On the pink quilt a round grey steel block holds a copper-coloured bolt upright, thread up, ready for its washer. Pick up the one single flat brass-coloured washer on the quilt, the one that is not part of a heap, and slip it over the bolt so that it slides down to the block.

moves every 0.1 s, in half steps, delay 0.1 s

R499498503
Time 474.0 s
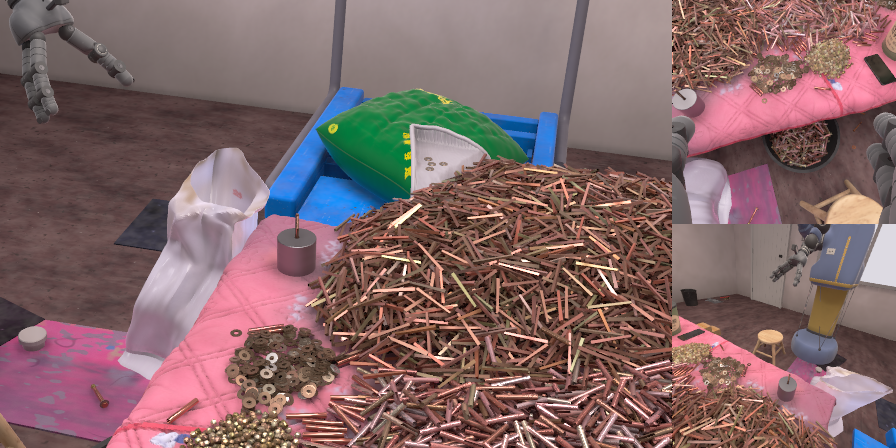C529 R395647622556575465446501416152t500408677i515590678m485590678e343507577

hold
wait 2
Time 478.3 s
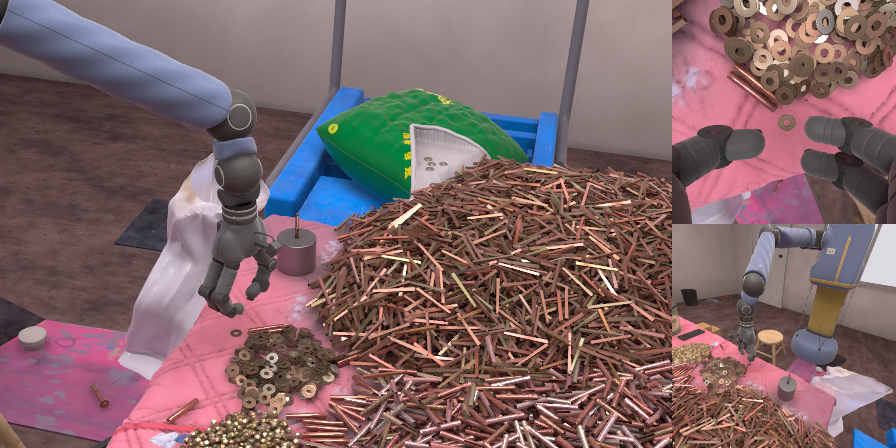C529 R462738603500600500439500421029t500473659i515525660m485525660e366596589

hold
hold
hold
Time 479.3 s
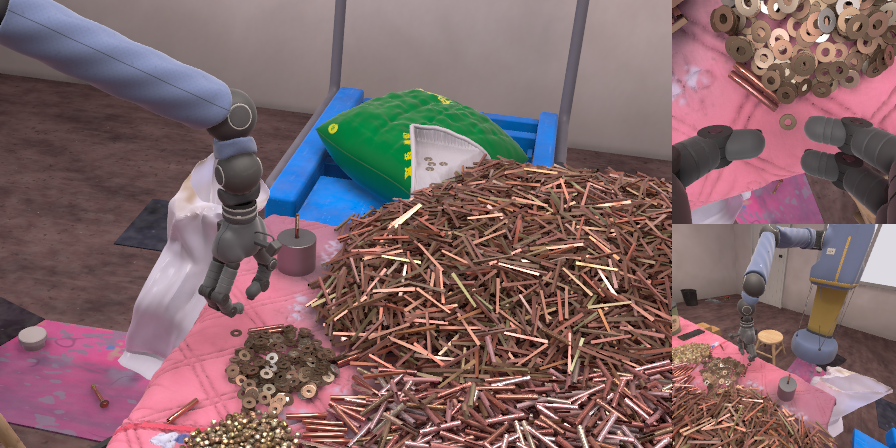C529 R461738603500600500439500421029t500473659i515525660m485525660e367596589

R482544504
R489556504
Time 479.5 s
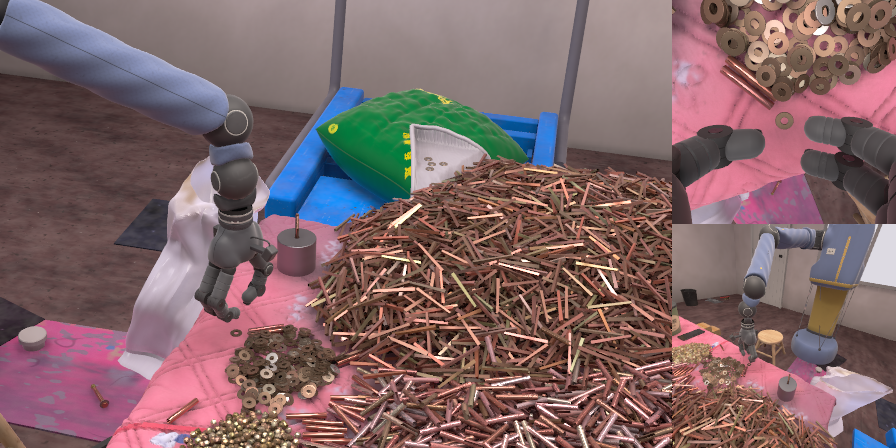C529 R459742603500600500439500421029t500473659i515525660m485525660e366597588

R494552502
R496542501
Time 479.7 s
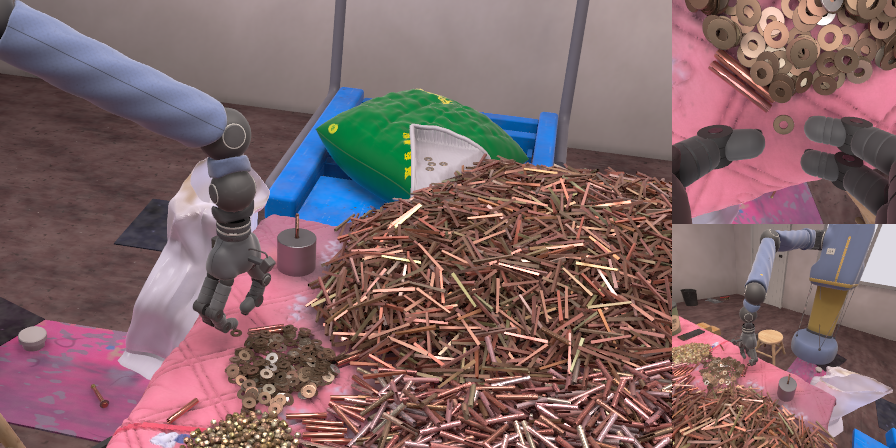C529 R458748603500600500439500421029t500473659i515525660m485525660e366602590

R498528501
R499520503
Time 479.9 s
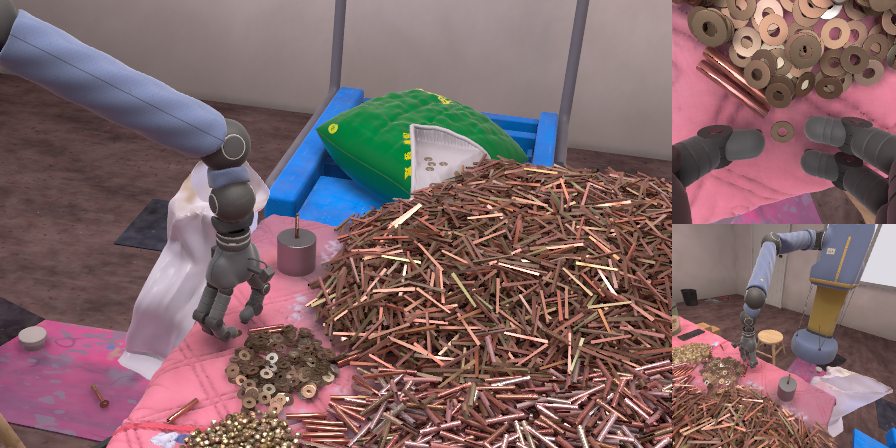C529 R458753603500600500439500421029t500473659i515525660m485525660e366606592

R499514503
R499510503
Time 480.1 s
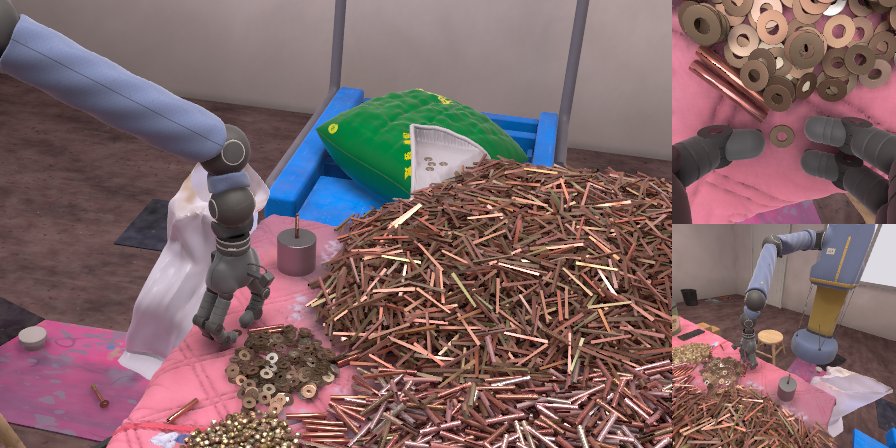C529 R458755603500600500439500421029t500473659i515525660m485525660e366608593

R500502500500502500500
R498502501m500500501
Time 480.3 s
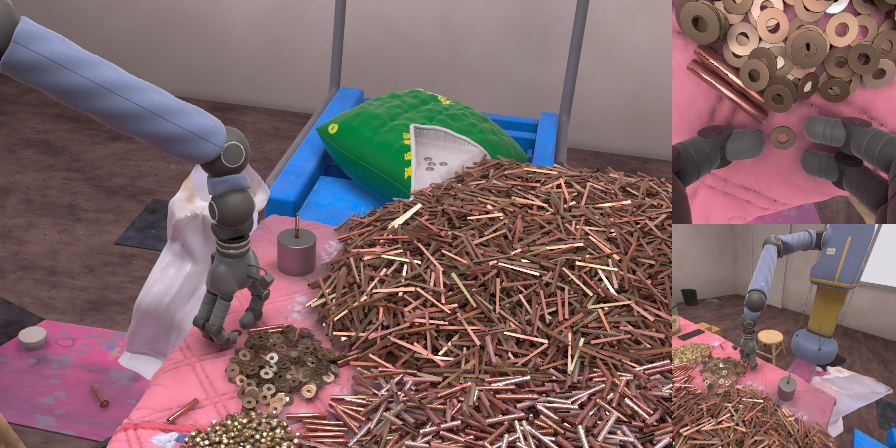C529 R458755603500600500439500421029t500474658i515525659m485525659e366608594

Ri500500501
hold
R498502501t500504500i500497501m500497501
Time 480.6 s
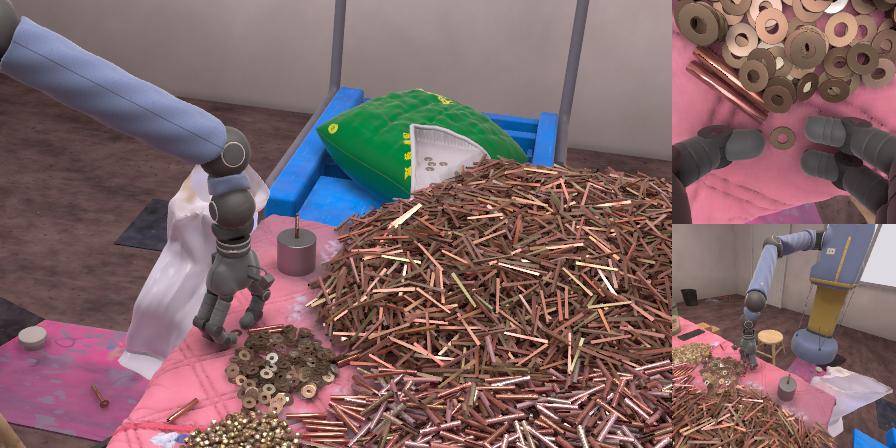C529 R458755603500600500439500421029t500474658i515525659m485525659e366609594

Rt500505501i500496501m500496501
Ri500496501m500496501
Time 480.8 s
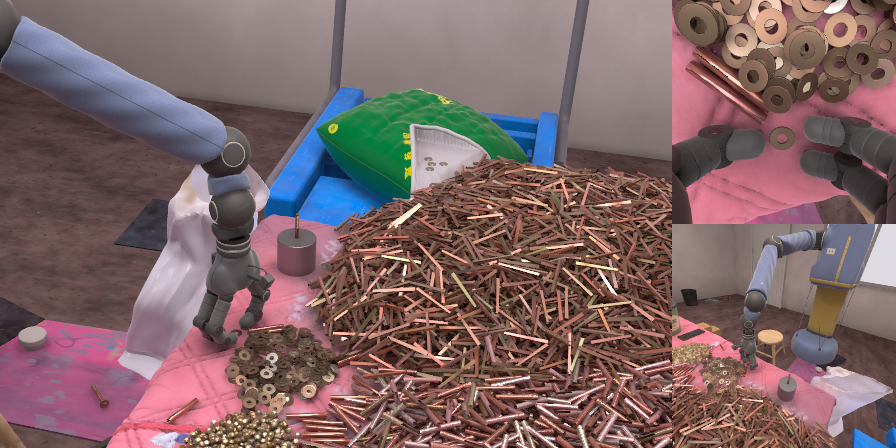C529 R458755603500600500439500421026t500475658i515523660m485523660e366609594

Rt500503500i500495500m500496500
Rt500503500i500495500m500495500
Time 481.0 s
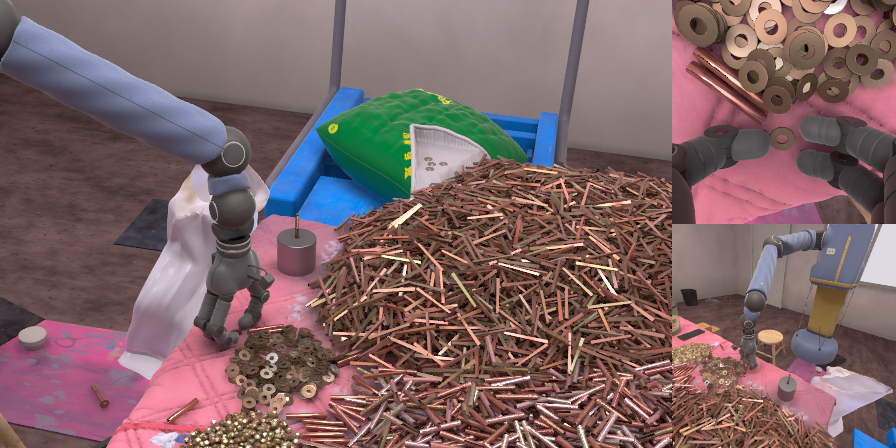C529 R458755603500600500439500421020t500478659i515521660m485521660e366609594

Ri500495500
Rt500503500i500496500m500496500
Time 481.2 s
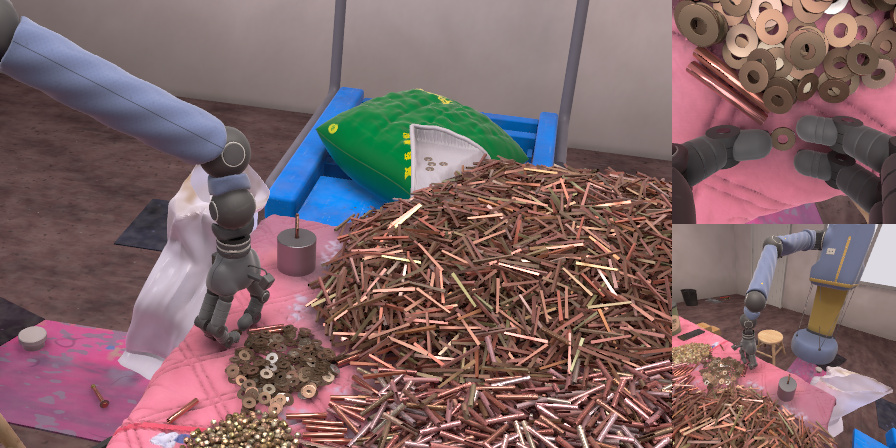C529 R458755603500600500439500421016t500480658i515518660m485518659e366609594

Rt500503501i500496501m500496501
Rt500503501i500496501m500496501
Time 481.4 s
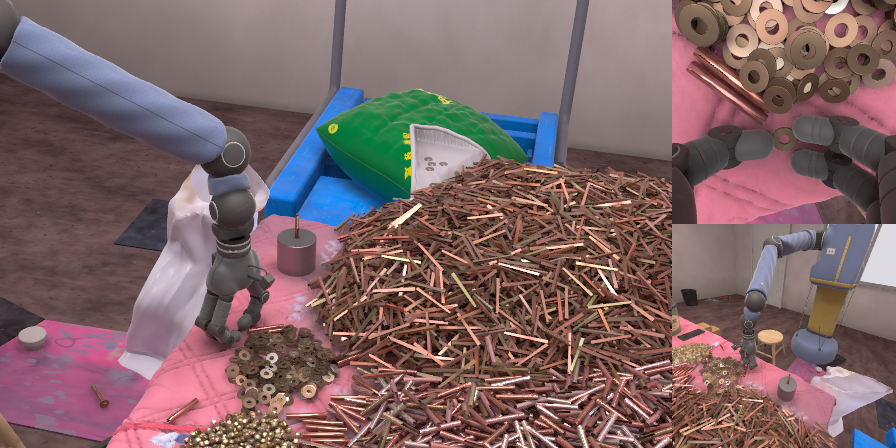C529 R458755603500600500439500421012t500481658i515516659m485516659e366609594

Rt500503501i500496501m500496501
Rt500500499i500500499m500500499
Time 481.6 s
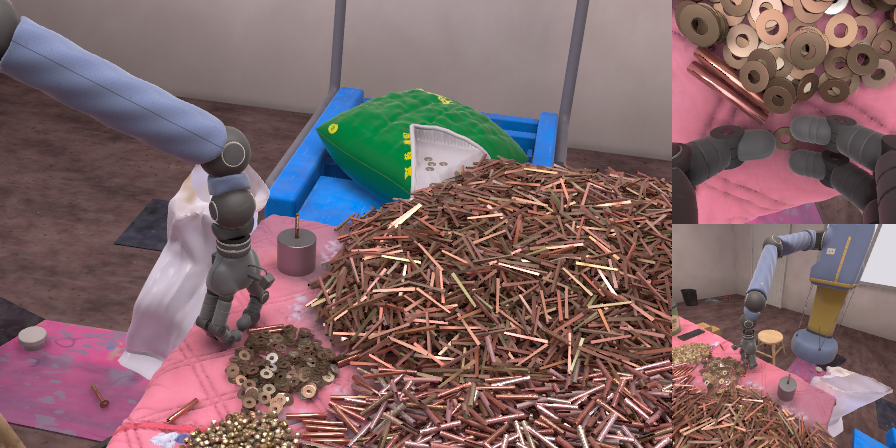C529 R458755603500600500439500421010t500482659i515514660m485514660e366609594

Rt500502498i500499499m500499499
hold
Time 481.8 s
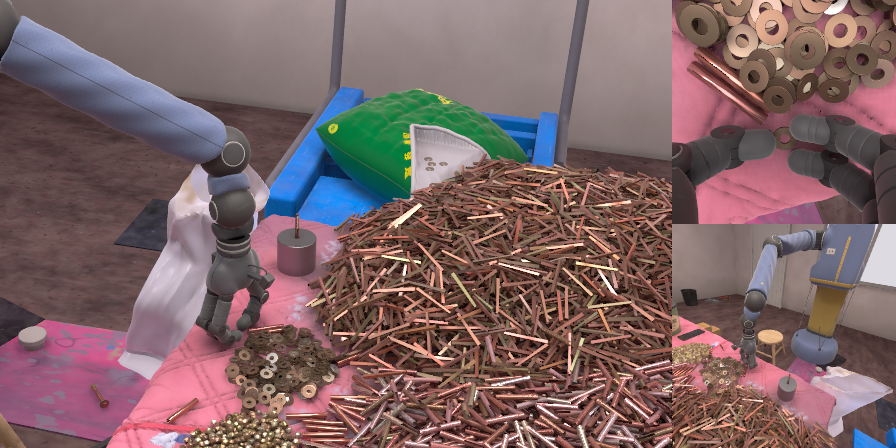C529 R458755603500600500439500421010t500482659i515514660m485514660e366609594

Rt500503499i500498500m500498500
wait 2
R496494501
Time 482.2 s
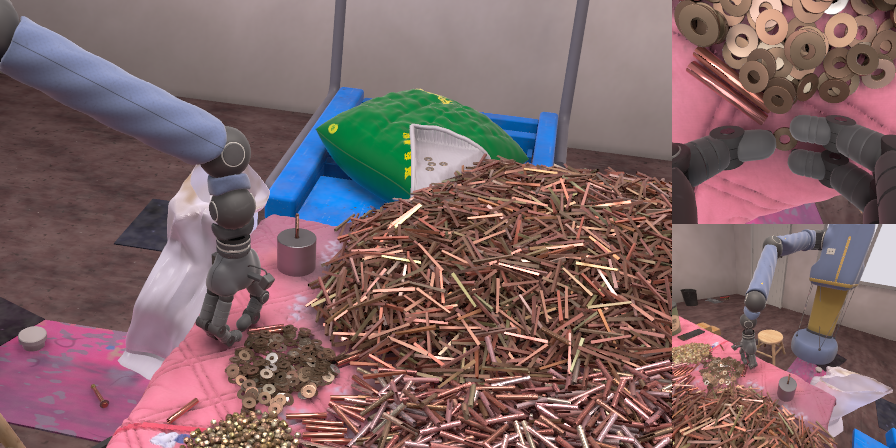C529 R458755603500600500439500421010t500482658i515514660m485514660e366609594

R496484501
R498476501
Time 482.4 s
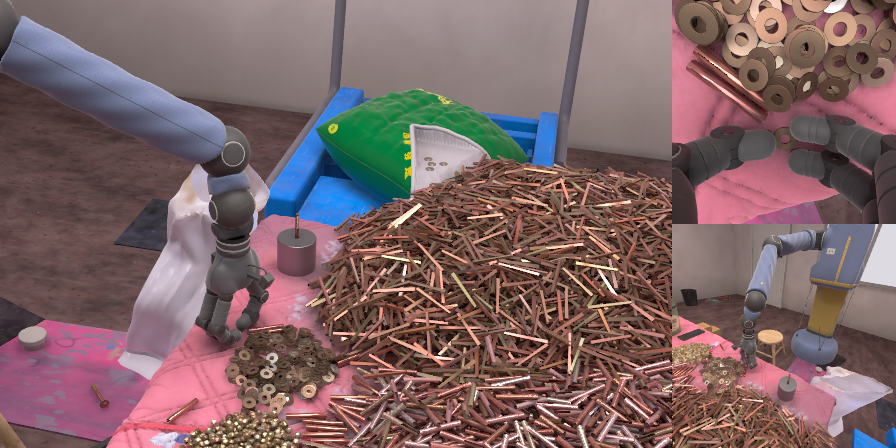C529 R458755603500600500439500421009t500482658i515514660m485514660e366608594

R501470502
R499466503
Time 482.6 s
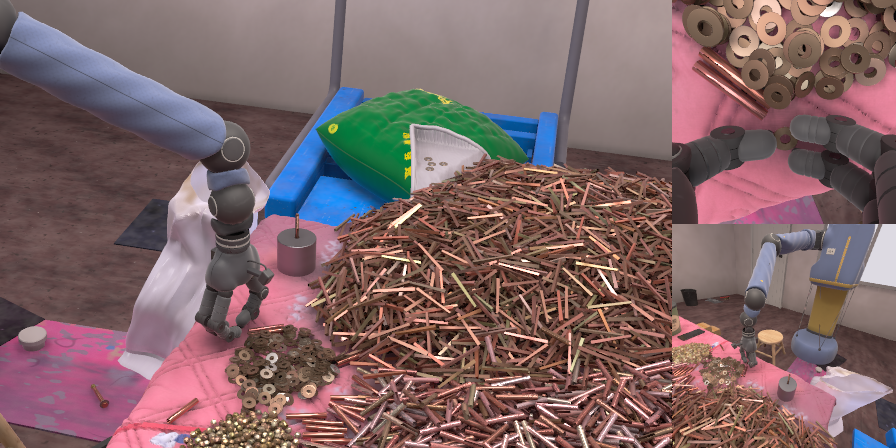C529 R458752603500600500439500421009t500482658i515514660m485515660e366606592

R499456503e495482480
R501442508499500498500
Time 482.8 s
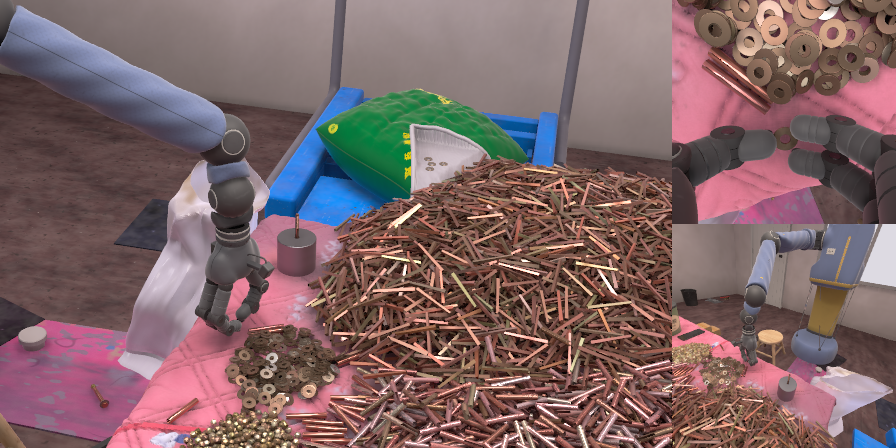C529 R458748604500600500439500421009t500482658i515514660m485515660e366604591

R506428517
R512414534501498497500
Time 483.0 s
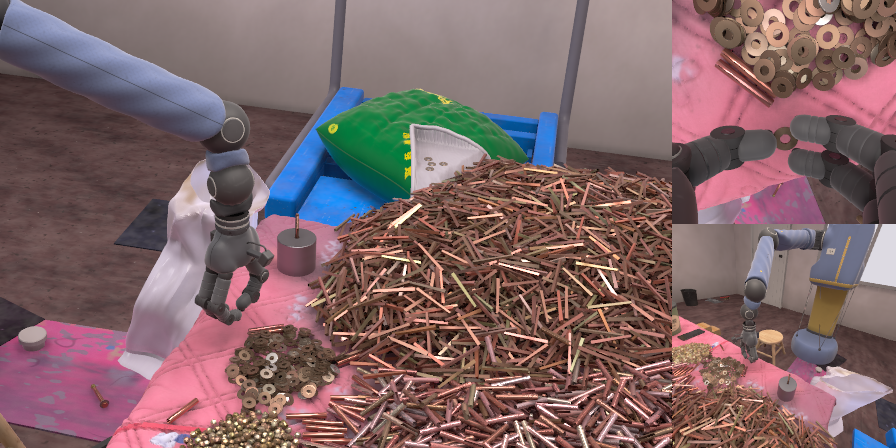C529 R458742605501600500439501421009t500482658i515514660m485515660e365600587

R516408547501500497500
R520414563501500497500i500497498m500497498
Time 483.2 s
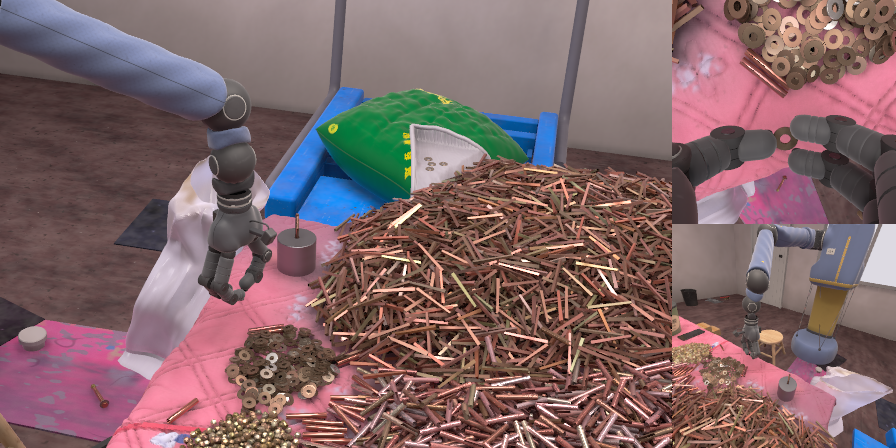C529 R460733608503600500439502421009t500482658i515514660m485515660e365594585

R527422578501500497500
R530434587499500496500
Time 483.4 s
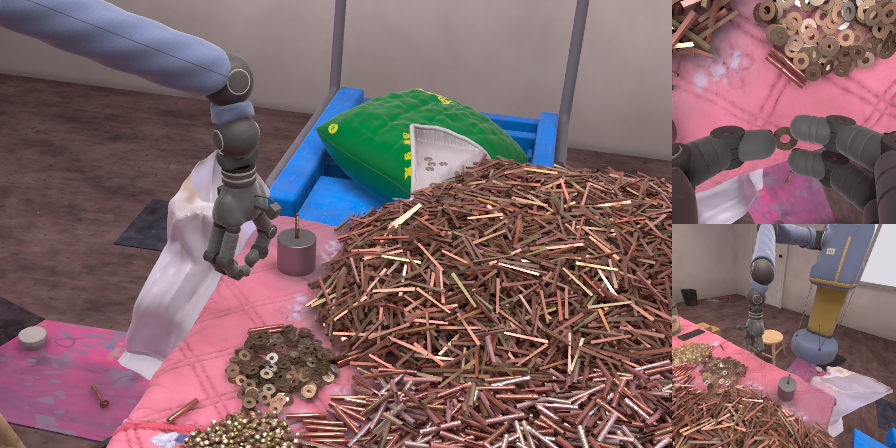C529 R463724616504600501439503421009t500482659i515514660m485514660e366588585

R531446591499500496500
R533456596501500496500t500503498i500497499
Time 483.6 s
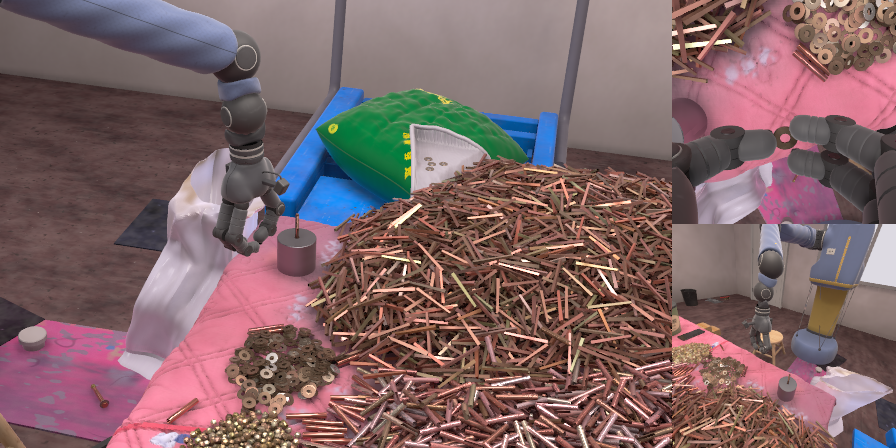C529 R466718625505600500439503421007t500483658i515512659m485513659e368584590

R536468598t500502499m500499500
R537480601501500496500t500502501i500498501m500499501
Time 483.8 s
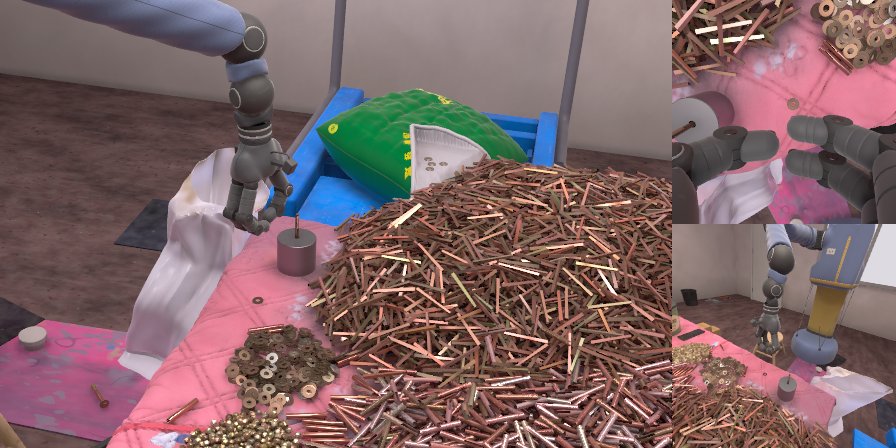C529 R470713635507600501439505421004t500485657i515511659m485512659e370583596

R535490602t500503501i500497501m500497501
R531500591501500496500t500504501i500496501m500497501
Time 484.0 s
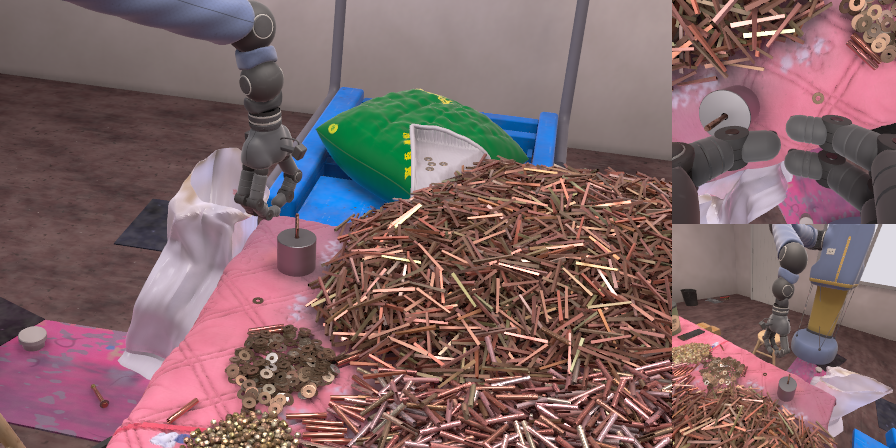C529 R474712645508600501439506421003t500486658i515510659m485511659e373583605

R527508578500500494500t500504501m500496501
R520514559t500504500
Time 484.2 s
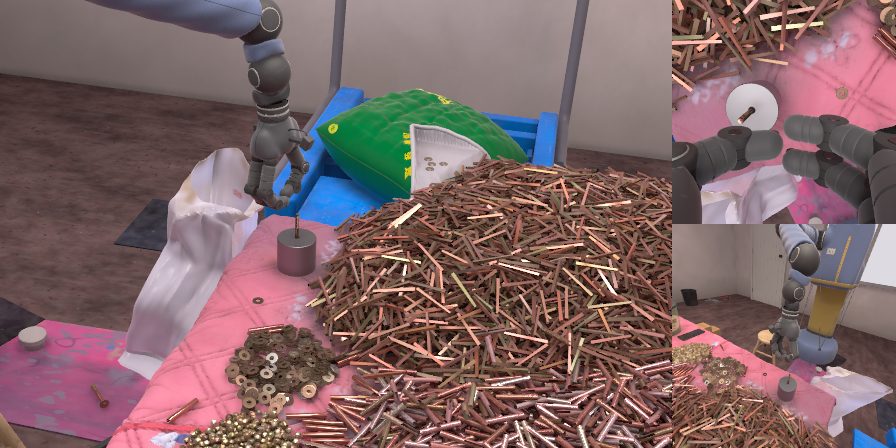C529 R477712655509600501439506421000t500488658i515508660m485509660e375585615

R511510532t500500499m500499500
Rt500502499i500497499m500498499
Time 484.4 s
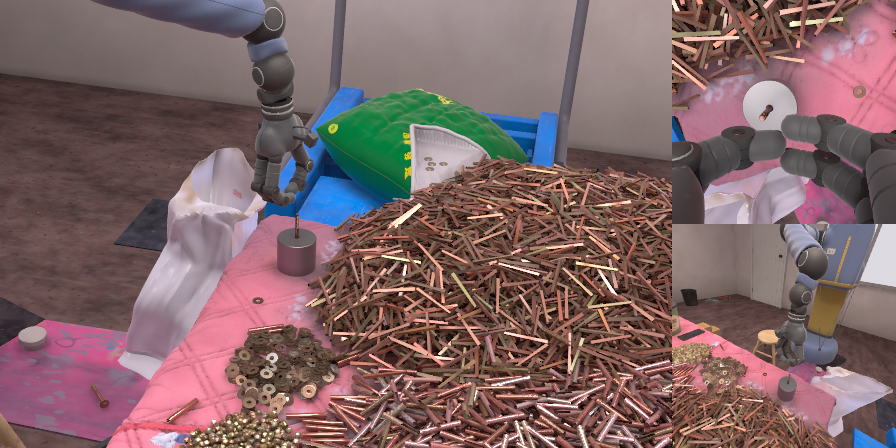C529 R479714660510599501439507421000t500490658i515507660m485508660e376587621

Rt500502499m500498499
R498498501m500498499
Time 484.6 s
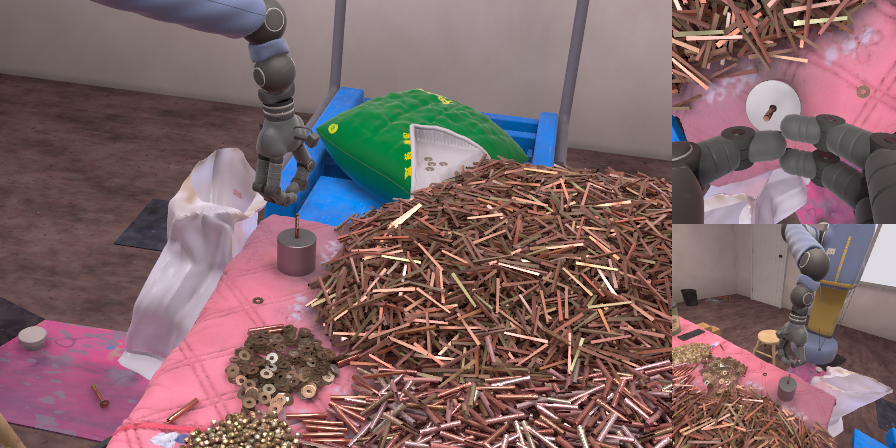C529 R479714660510599501439507421000t500491658i515506660m485507660e376588623

R494496489499500503500t500499500i500502500m500501500
R486494473499500504500t500491501i500510501m500510501
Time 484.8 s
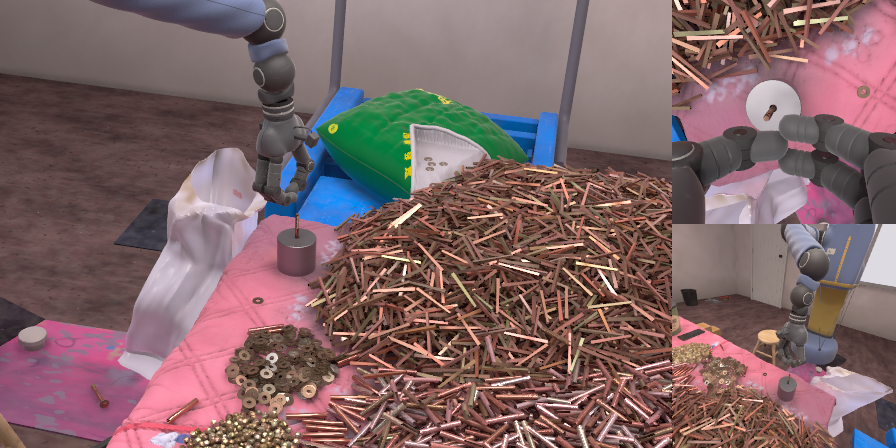C529 R479714660510599501439507421000t500491658i515505659m485506659e376588623

R477494453500500506500t500484502i500514500m500514500
R470494436499500509500t500484501i500517501m500517501
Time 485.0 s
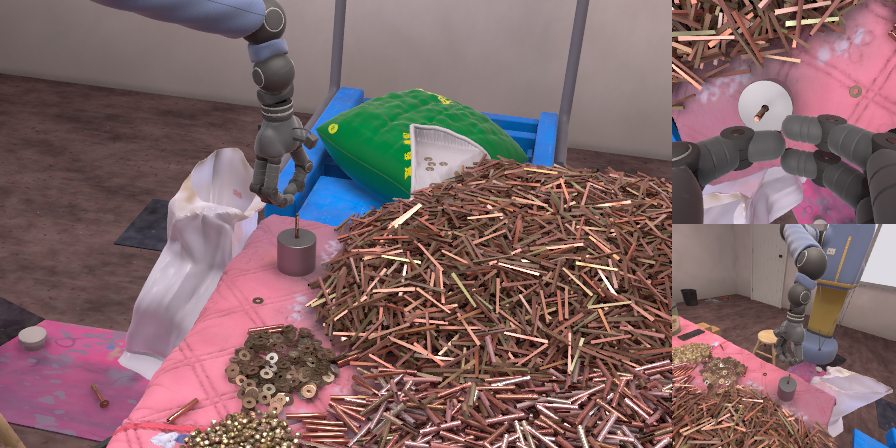C529 R478713657509600501439506421001t500487658i515510660m485511660e376587621

R465498423499500509500m500512500
R463508416499500509500
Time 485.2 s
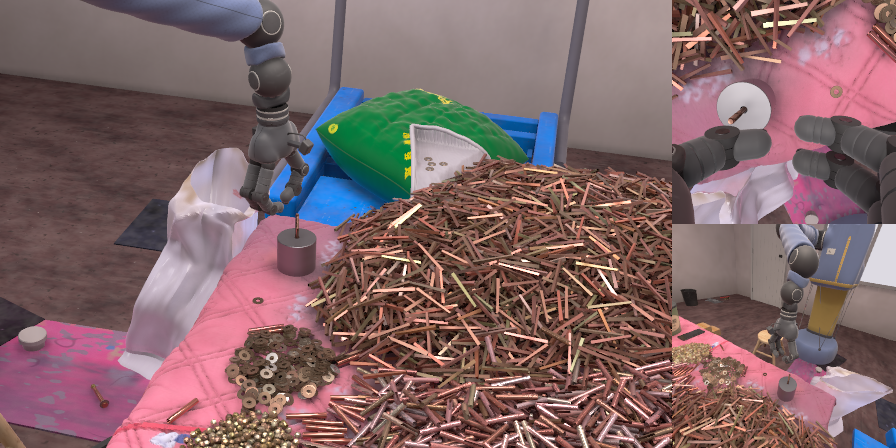C529 R474713649505600500439504421021t500476659i515520660m485521660e375586616

R464532419499500509500i500503500
R470558436498500507500
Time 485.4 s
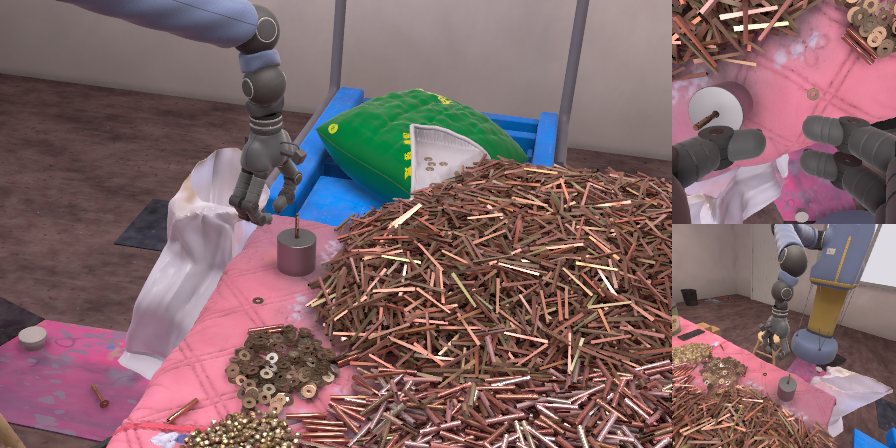C529 R471715640503600500439502421028t500474659i515524661m485525660e374585609

R479576458499500504500
R487578475
